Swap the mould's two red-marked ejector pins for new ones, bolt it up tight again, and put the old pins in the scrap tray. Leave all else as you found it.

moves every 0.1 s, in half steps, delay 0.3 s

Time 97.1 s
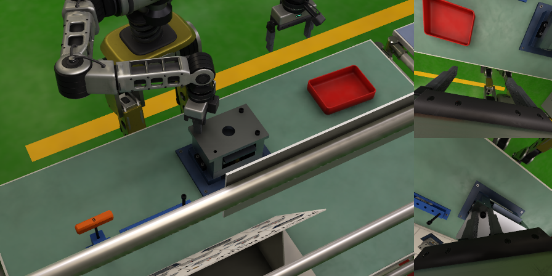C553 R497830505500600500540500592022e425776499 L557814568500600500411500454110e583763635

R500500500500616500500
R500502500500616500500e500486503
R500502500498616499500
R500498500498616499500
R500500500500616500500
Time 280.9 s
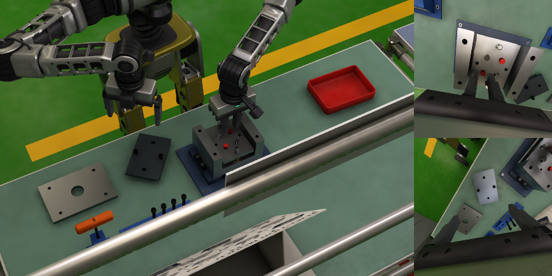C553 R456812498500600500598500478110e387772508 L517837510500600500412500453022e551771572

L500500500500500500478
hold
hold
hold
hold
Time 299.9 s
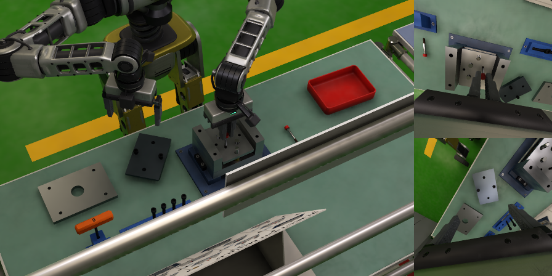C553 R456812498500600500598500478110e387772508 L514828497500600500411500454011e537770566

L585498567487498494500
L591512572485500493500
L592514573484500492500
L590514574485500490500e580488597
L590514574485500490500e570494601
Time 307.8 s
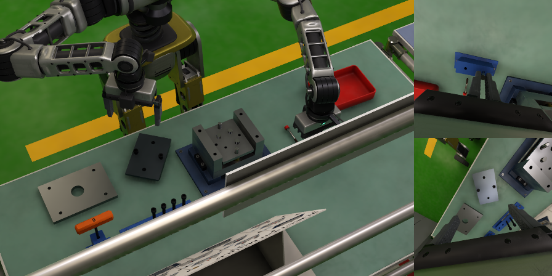C553 R456812498500600500598500478110e387772508 L571847505500600500411500454011e558783575

L499482502
L499462502
L500448500
L500444500
L498428499
L496412499
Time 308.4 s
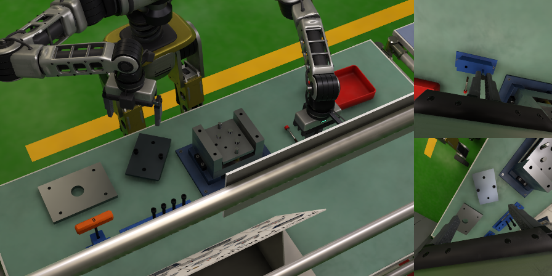C553 R456812498500600500598500478110e387772508 L571843505500600500411500454011e558781576

L474406497
L448416494
L415446490
L395478486
L385496486
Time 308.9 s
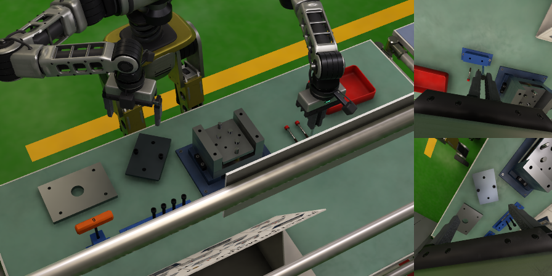C553 R456812498500600500598500478110e387772508 L569823504500600499412499453011e556772575

L382500486e464484481
L382500486e454484477
L385500486
L389500487500500500500
L402500487
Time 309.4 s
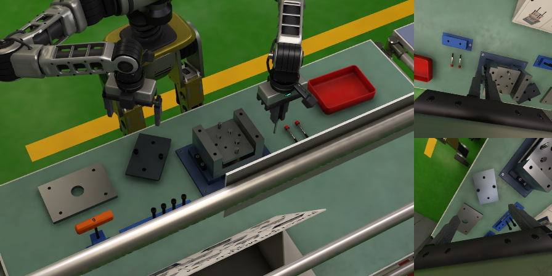C553 R456812498500600500598500478110e387772508 L542816501500600500411500454011e549766573

L428506490
L457514496
L483512499
hold
hold
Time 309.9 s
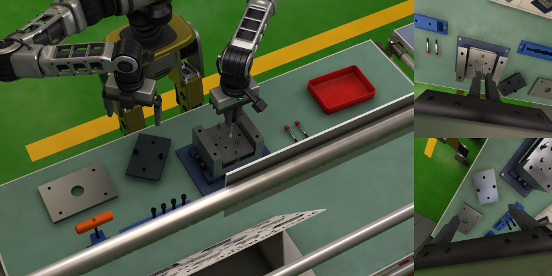C553 R456812498500600500598500478110e387772508 L515816498500600500411500453011e535765567

hold
hold
L501500498
hold
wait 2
L500502500
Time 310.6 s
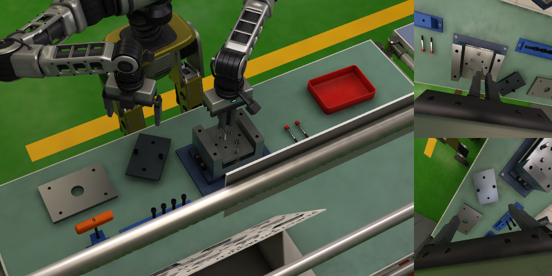C553 R456812498500600500598500478110e387772508 L513818497500600500411500453011e534766567

L500506500
L502512501
L503512500
L503512500
L500512500
L502512501
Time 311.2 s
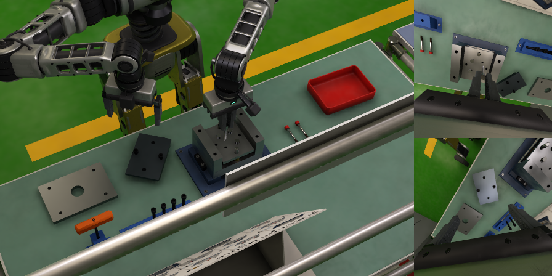C553 R456812498500600500598500478110e387772508 L513819497500600500411500453011e535766567

L503510500
L503510500
L501512498
L500512500
L500510500
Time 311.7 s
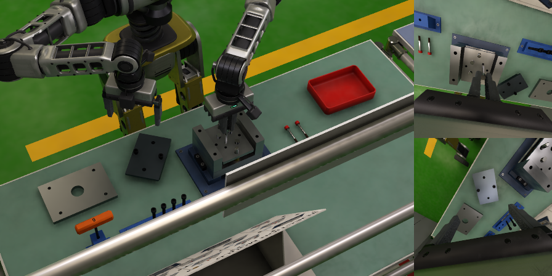C553 R456812498500600500598500478110e387772508 L514822497500600500412500453011e536767566

L500510500
L500510500
L500510500
L500510500
L500510500
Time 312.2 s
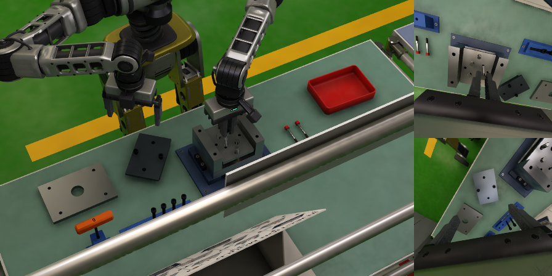C553 R456812498500600500598500478110e387772508 L514825497500600500412500453011e536769566

L500508500
hold
hold
hold
L500510500
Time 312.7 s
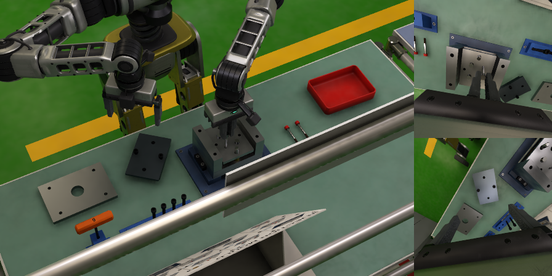C553 R456812498500600500598500478110e387772508 L514828497500600500411500453011e537770566

L500520500
L498524499
L498520499
L500518500
L500520500
L500524500
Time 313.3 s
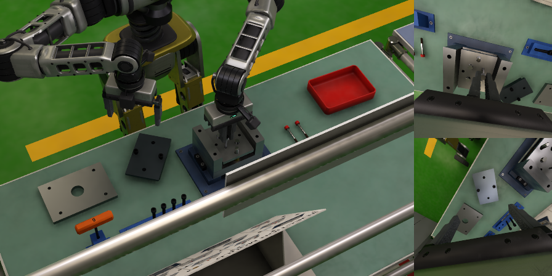C553 R456812498500600500598500478110e387772508 L514831497500600500411500453011e537772566

L500526500
L500524500
L500522500
L500514500
hold
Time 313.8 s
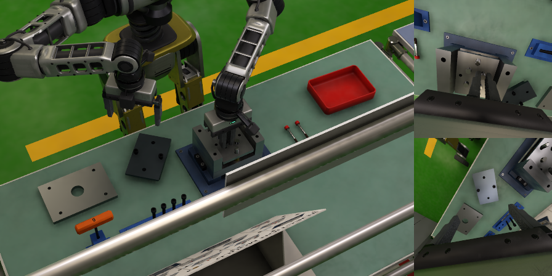C553 R456812498500600500598500478110e387772508 L514837497500600500411500453011e537775565

hold
L500500500500500500511
hold
hold
hold
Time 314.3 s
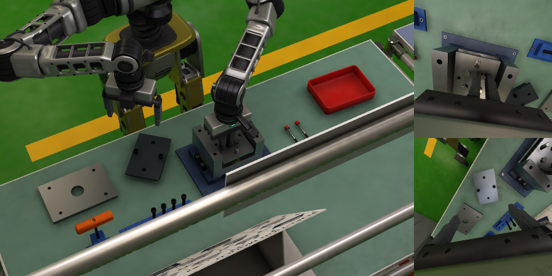C553 R456812498500600500598500478110e387772508 L514840497500600500411500453012e537776565

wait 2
R502520491 L497476500
R504544483 L493454505
R504570473 L472438521497506500500
R505588465e502522494 L449438541497514500515
R505600460e509524492 L428460560494522501500
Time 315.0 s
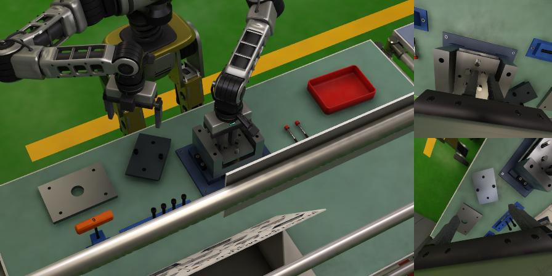C553 R457815496500600500598500478110e387773508 L514837497500600500412500453022e537775565

R506604458e512528492 L413488571492528501523e518460520
R507604467e513530490 L408504574492530501500e507466516
R506596477 L406506573492532501522e497470510
R502574488 L405508575490532500500
R501550496 L406516567490532500523
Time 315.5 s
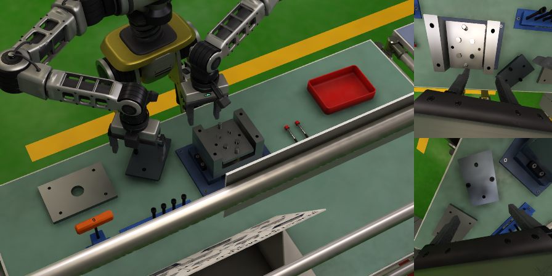C553 R458840487500600500598500478110e388779506 L497827511499600494405498470059e541764570

R500526500 L416546539490530500500
L428576508490530500506
L447594485491532498500
L466594475490530497500
L484576479491524498500
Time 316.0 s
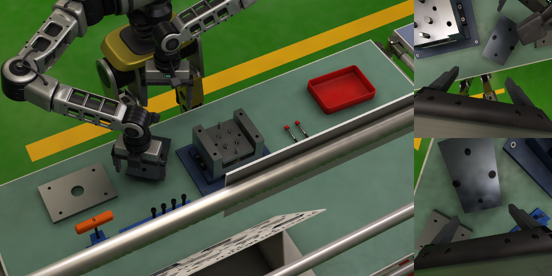C553 R459854485500600500598500478110e391785504 L473834526497599485400497498110e536759569

L494552485493518499500
L499526492496510499500
hold
hold
L500500500
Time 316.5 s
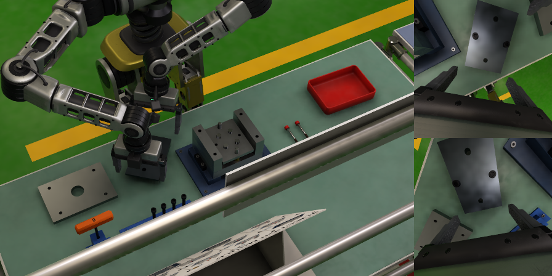C553 R459854485500600500598500478110e391785504 L467854521495598479402500521110e528771563

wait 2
R501508498500500500497 L501508498499500502497
R501516498 L500516497499500502495
R501518498 L501518496
R498516499501498498496 L501518496
R498516499 L500516497
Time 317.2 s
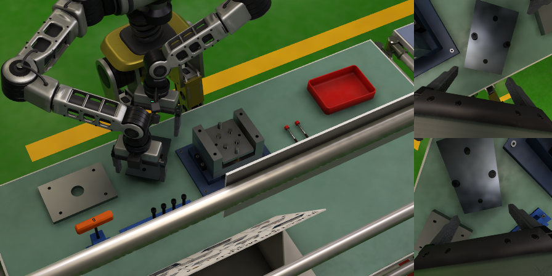C553 R459855485500600500598500478107e391785504 L467855521495597478402500521105e528772563

R500516500500500500500 L497516497500498500497
R502514501 L498514496e500520497
R500512500 L501512496500500500500e508522499
R500508500 L501508498e507524498
Le506514499
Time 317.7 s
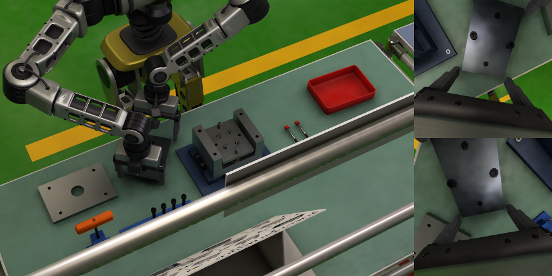C553 R459860484500600500598500479103e392786504 L466859520495597478402500521102e527775562

R500502500
hold
R500500500500500500460 L500500500500500500460
R500500500500500500460 L500500500500500500460
R500500500500500500460 L500500500500500500460
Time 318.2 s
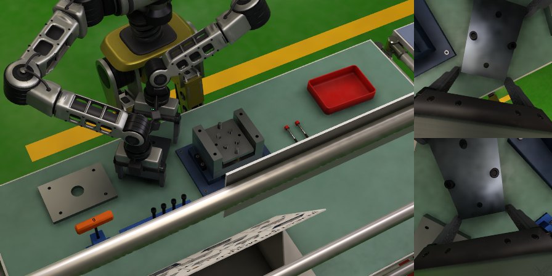C553 R459861484500600500598500479103e392787504 L466861520495597478402500521102e528779562

R500500500500500500490 L500500500500500500490
R500500500500500500490 L500500500500500500490
R500500500500500500490 L500500500500500500490
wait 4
R500490500 L500490500
R500480500 L500480500
R500470500 L501472498
R502470501 L502472501
R502476501 L502478501
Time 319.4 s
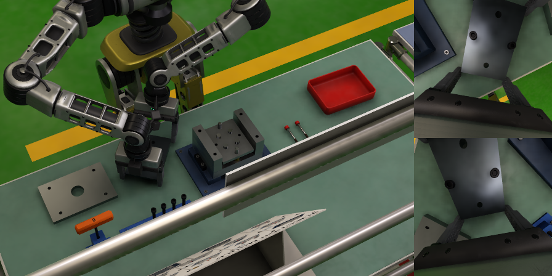C553 R459861484500600501598500479092e392787504 L466860520495597478402499521092e529779562

hold
hold
hold
R500478500 L500478503
R500460500 L500460503
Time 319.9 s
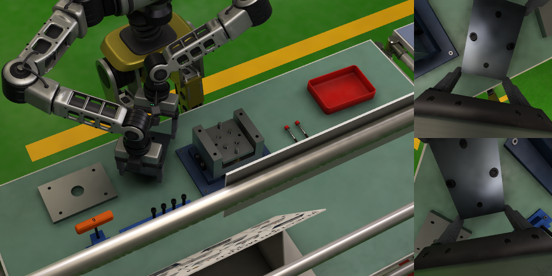C553 R459856484500600500598500479092e391786504 L466856520495597478402499521092e529777563

R500438500 L500440500
R499428502 L500430503
R502422501 L502422501
R506422499500498500500e504470501 L503422503498498499500
R521426499500494500500e519468495 L513426503498494499500
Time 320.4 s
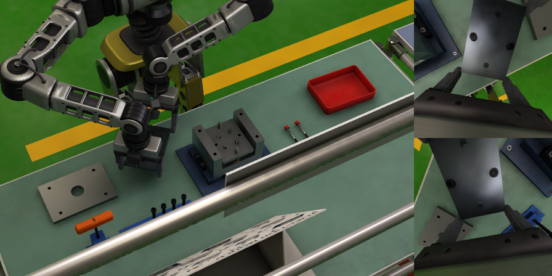C553 R459848484500600500598500479092e390784505 L466847520495597478402500521092e530773563

R536434501500490500500e535472490 L525434505500490500500
R554452500500484500500e552478484 L537452505500484500500
R571468499500478500500e568482481 L543470504500478500500
R582482501499474502500e581486481 L551484504500474500500
R591490503499472502500e588488484 L556492505500472500500
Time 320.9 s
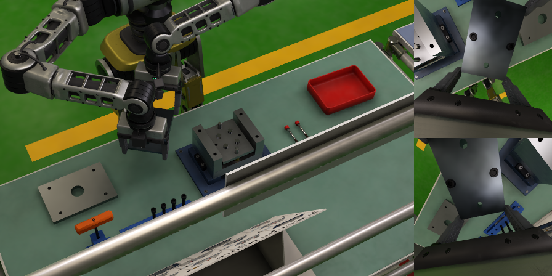C553 R463831484501600501599500483092e393777504 L469831520496597478401500517092e533764567

R596494504500470500500e590494488 L559494504500470500500
R596496504500470500500e593496494 L560496503498470499500
R594496505498470499500e592494501 L558496501498470499500
R593494507498470499500 L558494501500470500500
R593494507498470499500 L560494500501470498500
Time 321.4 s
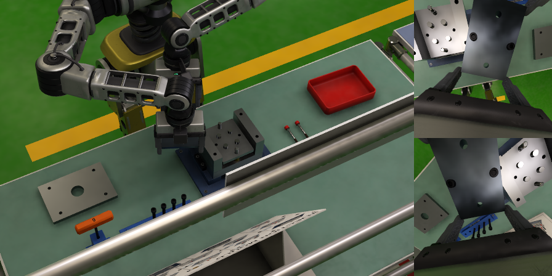C553 R487827484500600501600500509092e414774499 L484827520501597478400499491092e542760571

R593494507498472499500 L559494497501472498500
R587494507498474499500 L557496497500474500500
R579494508498476499500 L552496499498476499500
R560500508498482499500 L540500499498482499500
R537506505500486500500 L524506499500486500500
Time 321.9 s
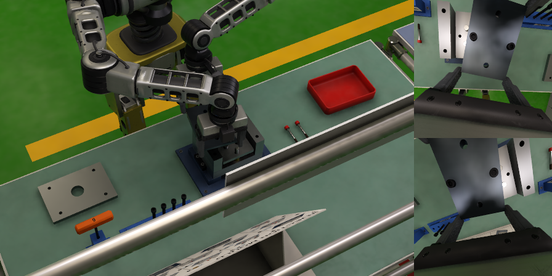C553 R512827486500600501594500535092e440774502 L500827520507598479406500465092e549759576

R517514501500492500500 L510512498500492500500
R504516501500496500500 L501516498498496499500
R499510502
hold
L499494502
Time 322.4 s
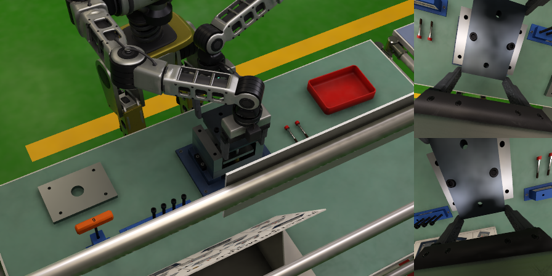C553 R524830487500600501589500546092e455776507 L507830519510598480412500453092e553760578

hold
hold
L499494502500500500500
hold
R497494503
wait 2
